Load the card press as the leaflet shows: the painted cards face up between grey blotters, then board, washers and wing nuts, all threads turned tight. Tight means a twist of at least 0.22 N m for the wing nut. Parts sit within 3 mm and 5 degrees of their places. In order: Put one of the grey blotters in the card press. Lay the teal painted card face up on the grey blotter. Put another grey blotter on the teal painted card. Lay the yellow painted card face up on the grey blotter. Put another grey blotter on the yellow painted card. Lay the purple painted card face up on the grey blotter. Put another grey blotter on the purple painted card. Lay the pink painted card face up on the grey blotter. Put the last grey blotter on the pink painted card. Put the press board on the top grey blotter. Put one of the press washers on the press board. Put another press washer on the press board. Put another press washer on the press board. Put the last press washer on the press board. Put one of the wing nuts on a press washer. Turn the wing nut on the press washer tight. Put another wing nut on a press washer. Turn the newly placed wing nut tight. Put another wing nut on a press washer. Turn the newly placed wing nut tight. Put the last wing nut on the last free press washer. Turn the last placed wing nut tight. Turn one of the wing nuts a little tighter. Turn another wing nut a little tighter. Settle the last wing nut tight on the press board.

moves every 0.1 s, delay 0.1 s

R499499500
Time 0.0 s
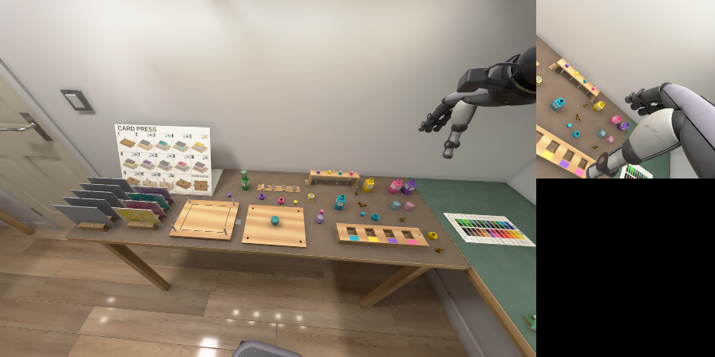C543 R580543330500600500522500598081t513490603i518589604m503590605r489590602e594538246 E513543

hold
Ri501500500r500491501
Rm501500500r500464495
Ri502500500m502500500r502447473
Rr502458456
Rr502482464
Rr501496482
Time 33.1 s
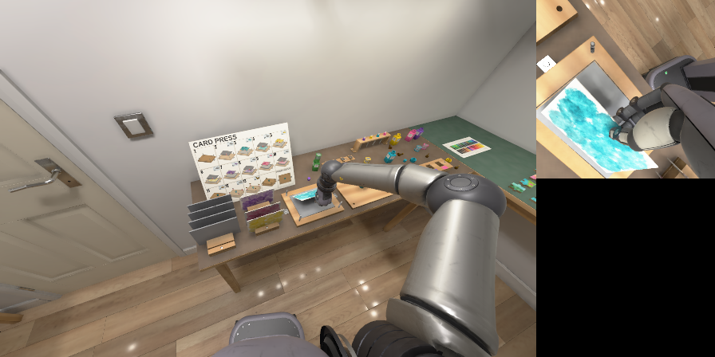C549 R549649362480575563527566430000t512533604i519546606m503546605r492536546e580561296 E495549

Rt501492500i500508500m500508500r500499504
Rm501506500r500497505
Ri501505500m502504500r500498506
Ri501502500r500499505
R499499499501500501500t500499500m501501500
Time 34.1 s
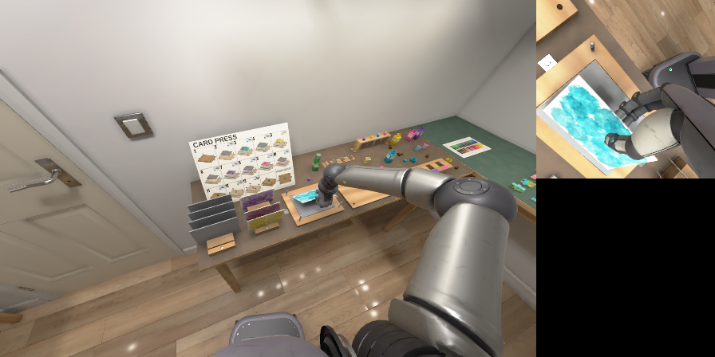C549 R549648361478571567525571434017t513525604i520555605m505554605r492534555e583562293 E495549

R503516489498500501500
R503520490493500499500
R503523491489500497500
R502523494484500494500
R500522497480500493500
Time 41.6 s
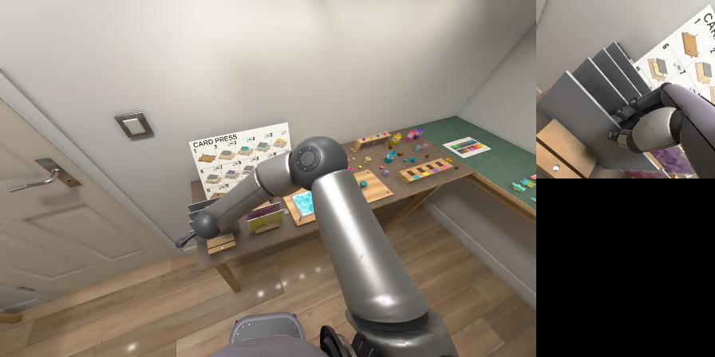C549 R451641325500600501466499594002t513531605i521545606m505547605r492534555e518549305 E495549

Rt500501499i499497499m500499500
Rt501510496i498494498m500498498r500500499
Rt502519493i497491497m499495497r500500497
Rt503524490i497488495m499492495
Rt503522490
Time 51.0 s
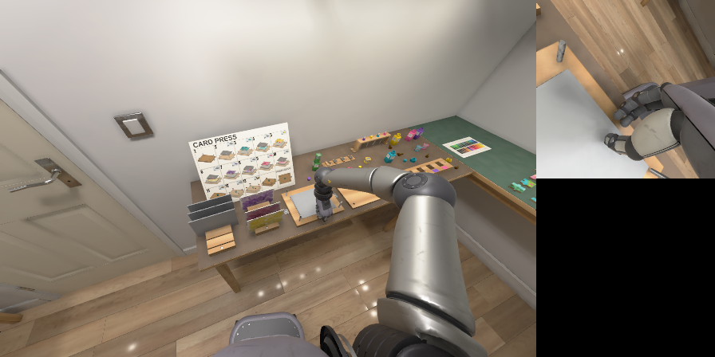C549 R551663351485593534539537416018t513524604i520555605m506555605r492534555e571568303 E495549

R494499508
R496499508
hold
hold
R500497496
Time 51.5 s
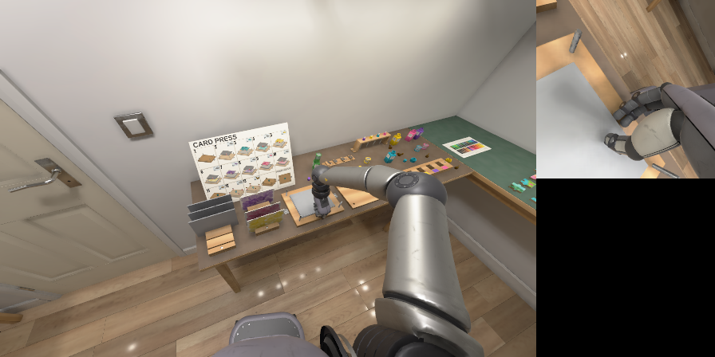C549 R550663353483593533542537417018t513524604i520555605m506555605r492534555e568569304 E495549

R502495490
R504494486
R505494485
R503495489
hold
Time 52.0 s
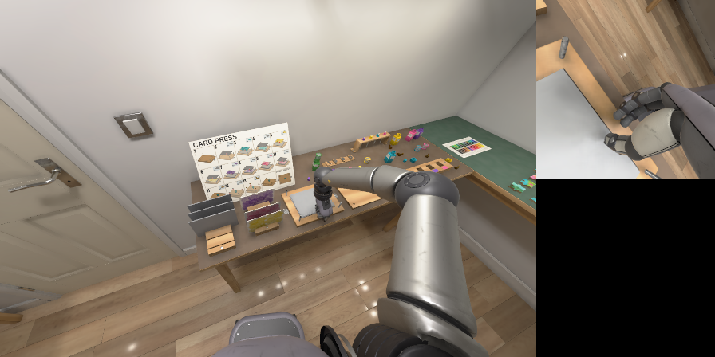C549 R551661350483593533542537417018t513524604i520555605m506555605r492534555e571567302 E495549

hold
hold
hold
R501490497
R501480495500499499500
R499466491500494498500
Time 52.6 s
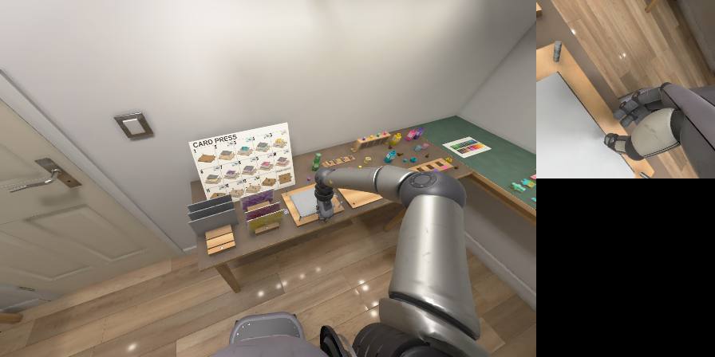C549 R551660349483593533542537417018t513524604i520555605m506555605r492534555e572566301 E495549

R494457489501487497500
R485460489502475495500
R477468490503463494500
R470478492503454492500
R467482493503450491500
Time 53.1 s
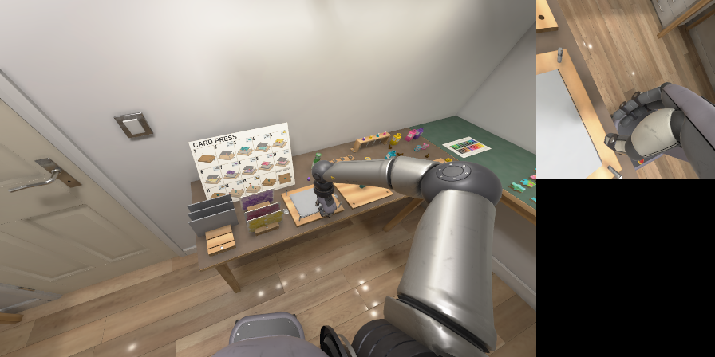C549 R547647345479593530565536433018t513524604i520555605m506555605r492534555e575556298 E495549

R466484493503449491500
R466485493504449491500
R466485493504448491500
R465485493504448491500
R465486493504448491500
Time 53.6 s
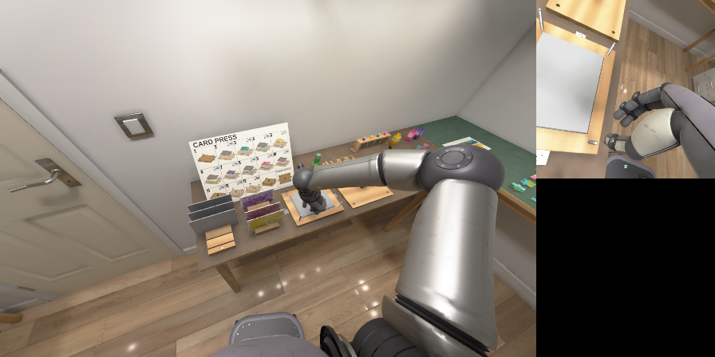C549 R534641342474595518596528492018t513524604i520555605m506555605r492534555e569549299 E495549

R465487494504449491500
R464488494504448491500
R464489494503448491500
R463489494503448491500
R463490494504449491500e490490499
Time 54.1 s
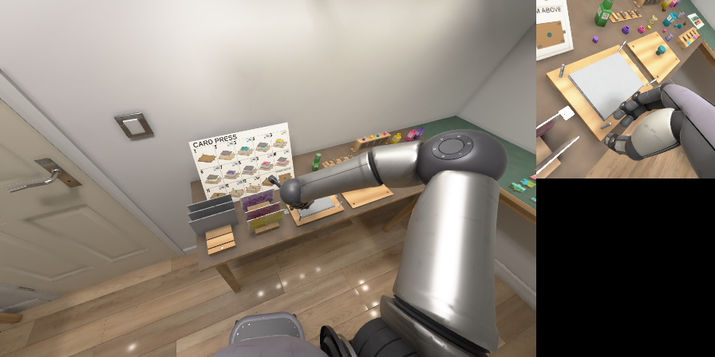C549 R521636340478597505580515558018t513524604i520555605m506555605r492534555e564542299 E495549

R463491495504449491500e491492499
R463492495504449491500
R464492495504448491500
R464492494504448491500
R465492494504450491500
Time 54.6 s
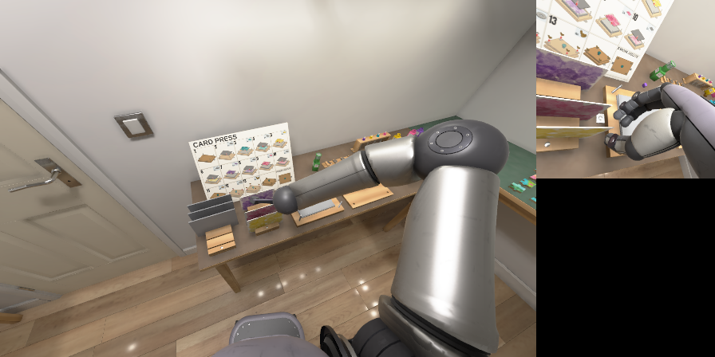C549 R507633338489599499526504597018t513524604i520555605m506555605r492534555e559538298 E495549

R467493494503453492500
R472499495503461493500
R478506496502470495500
R486514497501481497500e496511509
R493519499
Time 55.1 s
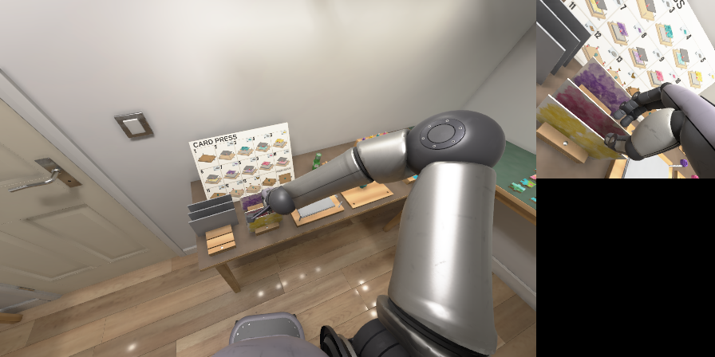C549 R497632336500600500471500596018t513524604i520555605m506555605r492534555e555535298 E495549

R497515499
hold
R499503499
hold
hold
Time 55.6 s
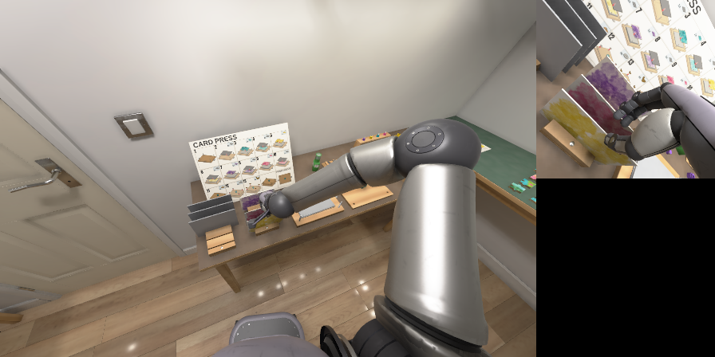C549 R495637336500600500466500594018t513524604i520555605m506555605r492534555e555539301 E495549

hold
hold
R500500500
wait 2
R500508499
R500515499501499500500
R499521499
R499522500
R499516500
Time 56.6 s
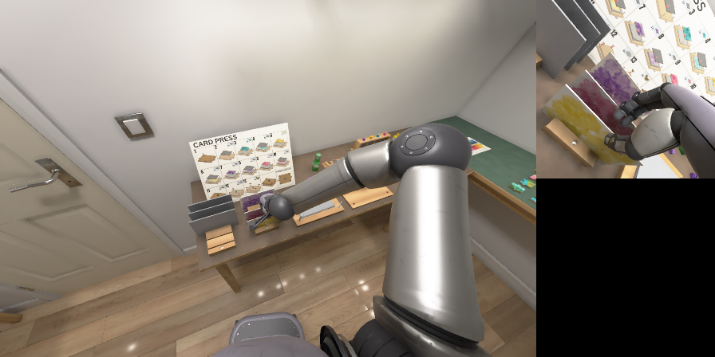C549 R496641336500600500465500594018t513524604i520555605m506555605r492534555e555543302 E495549

R499509499
hold
Rt500503500i500496500m500497500
Rt500504500i500495500m500496500
Rt500504500i500495500m500496500
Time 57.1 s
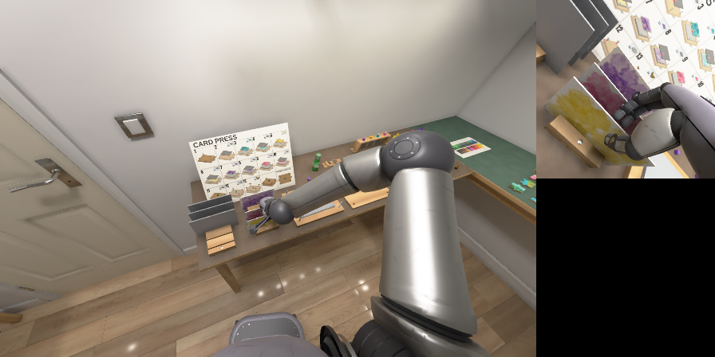C549 R496645336500600500465500594017t513524604i520554605m506554605r492534555e554546304 E495549

Rt500504500i500495500m500496500
Rt500504500i500495500m500496500
Rt500504500i500495500m500496500
Rt500504500i500494500m500496500
Rt500504500m500496500
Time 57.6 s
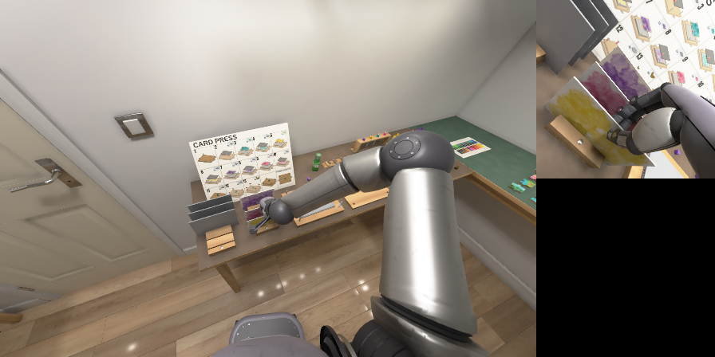C549 R496645336500600500465500594003t513531604i520546606m506548605r492534555e554546304 E495549

Rt500504500i500498499m500495500
Rt500507498i498495498m499498499
Rt501515493i497492496m499495496r500500498
Rt503523489i497490495m499493495
Rt503522489r500500497
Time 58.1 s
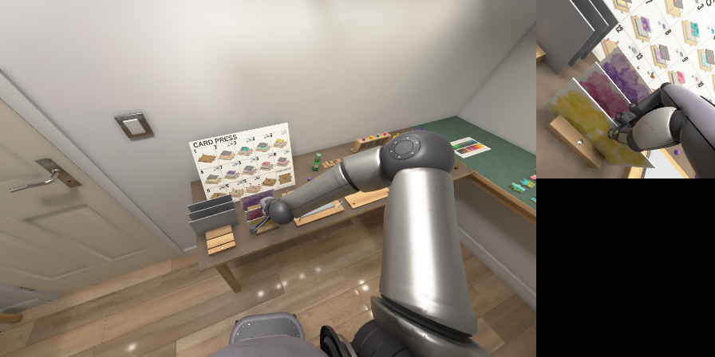C549 R496645336500600500465500594000t513533604i519542605m505543604r492534554e554546304 E495549

Rt503523490i498489495m499493497
Rr500500498
R499498499r500500498
R499490499
R499479499r500500498
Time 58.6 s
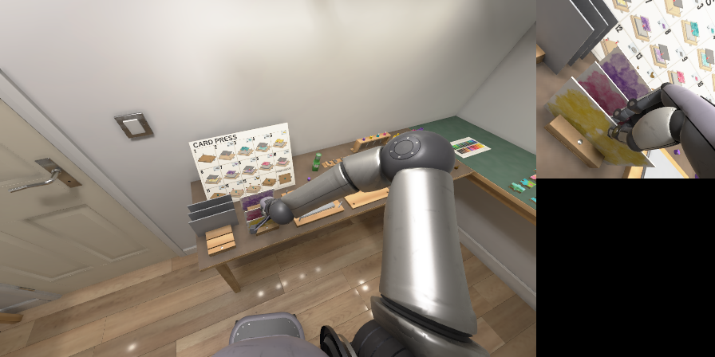C549 R496645336500600500465500594000t514533604i523541605m504542604r492534551e554546304 E495549

R499461499e503468482
R500445499500500500500t501523489i493488494r500501498e503456473
R500432499499501501500e503447463
R503428499499505502500e503446457
R511439499497516506500
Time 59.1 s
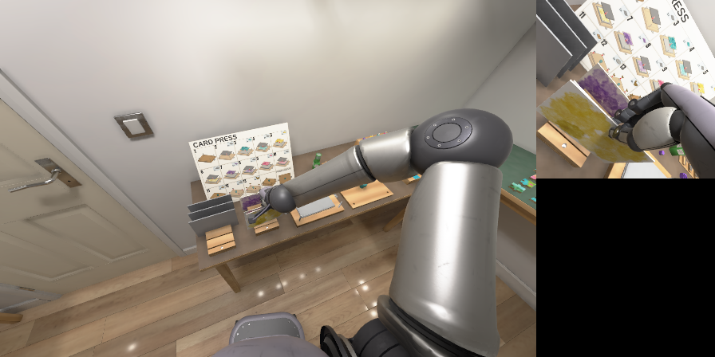C549 R496628336500600500466500594000t512534604i521541605m504543605r492535548e555534297 E495549

R521456500496529511500i496489495m501492495r500501499
R531477501494540515500
R536492501494547517500
R539502501493550518500
R538505500493551518500
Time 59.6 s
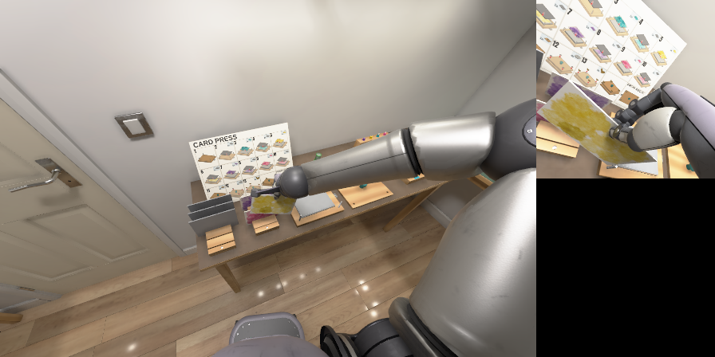C549 R505614337483598498508504600000t512534604i519542605m507543604r492536547e562524285 E495549

R538506500493551518500
R538507500493550518500
R537508502493550518500
R536509504493551518500
R534510508494551518500
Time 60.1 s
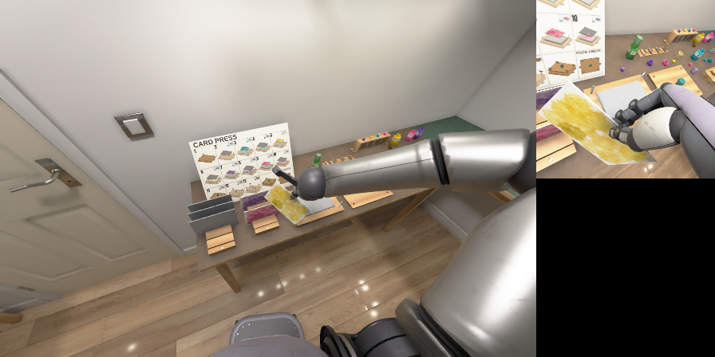C549 R519617338460591508565522572000t512534604i519542605m507543604r492536547e572528283 E495549

R532512511493551518500
R530514515493551518500
R529516518493551518500
R528518522493551518500
R526519525494551517500
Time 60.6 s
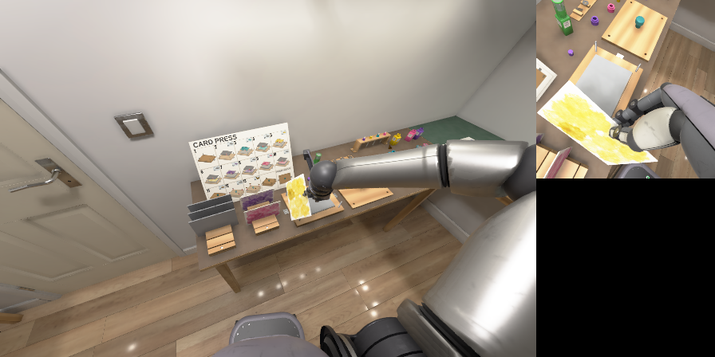C549 R531622344451582531587547514000t512534604i519542605m507543604r492536547e577534284 E495549

R525520526494550517500
R524520527494550518500
R524519527494550518500
R524519527494550518500t504522490m498492496
R522519525494546517500
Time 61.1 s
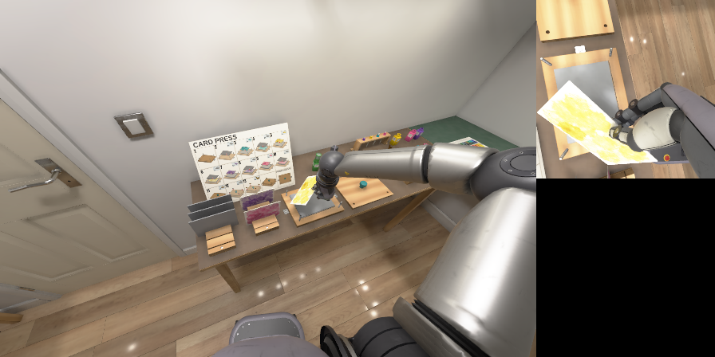C549 R542629355462575554562564455000t512534604i519542605m507543604r492536547e578542289 E495549

R518519521495540515500
R512521514497528510500
R507521508498516506500
R503517503
hold
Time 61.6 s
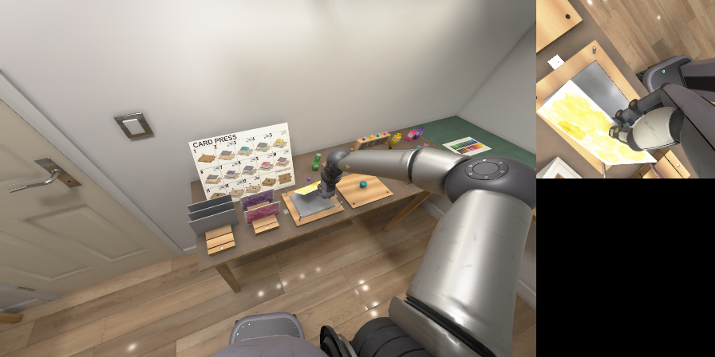C549 R548637362476573564526568432000t513534604i519542606m507544604r492536547e578550293 E495549

hold
R499500499
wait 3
R499506498500502501500
R499514497499503503500
R499520497499504504500
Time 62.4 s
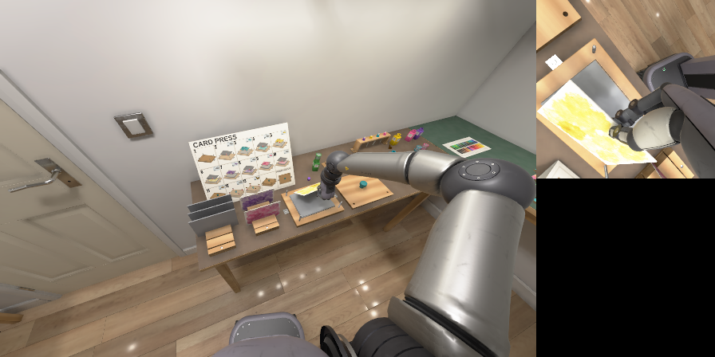C549 R548639362476573564525568431000t513534604i519542606m507544604r492536547e578551294 E495549

R499521497499504504500
R499518498
R498513498500501502500t502517493i498491497m498493497
Rt501506498i499497499m499498499
R499503499500500501500t500499500i500501500m500501500
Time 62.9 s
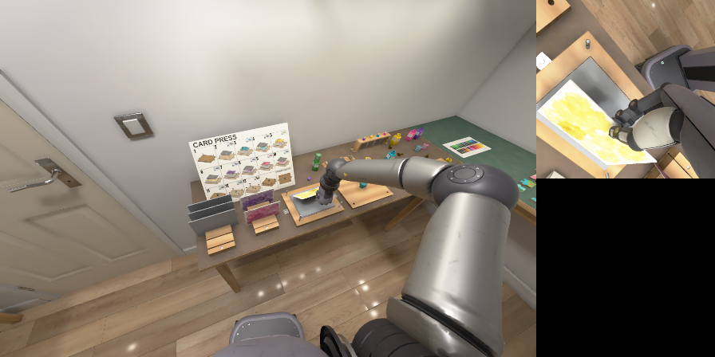C549 R548647361476573564519568429000t513534604i520543606m506544605r492536547e578556296 E495549

Rt500498500i500502500m501502500
Rt500497500i500503500m501503500
Rt500496500i500506501m501504500
R499499499t500492500i500512500m500508500r500499504
Rt500494500i500509500m499507500r500498505
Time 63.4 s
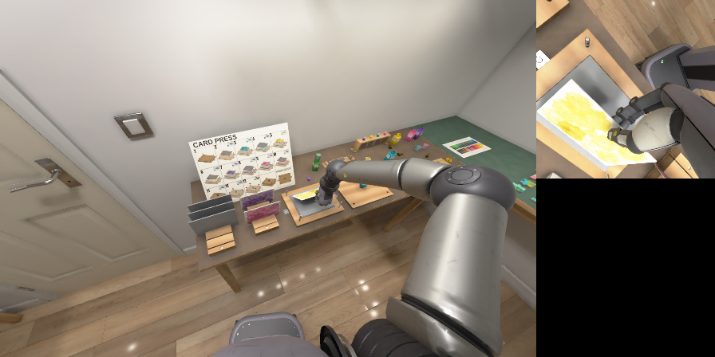C549 R548648361475573564518568429004t513530604i520547606m507547605r492536547e578556296 E495549

Ri500505499r500498505
Ri500501499r500499504
R499499499501500500500t500499500r500500503
R500498497505499500500
R501498495509498501500
